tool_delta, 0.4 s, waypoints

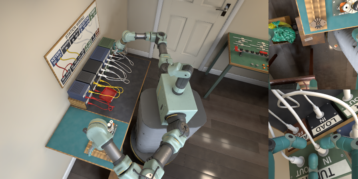R -123 1068 1156, -48 87 14, -87 -45 -21, 26, tips 0 -21 133, 18 10 133, -18 10 132. L -117 880 227, 0 100 0, -5 0 100, 142, tips 0 82 147, 71 -41 147, -71 -41 147. Base. Camera 1190, 4 83 56, 100 -5 0

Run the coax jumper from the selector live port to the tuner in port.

R509469445521511500499t500500500i499500500m501500501 L500500500 B500500500
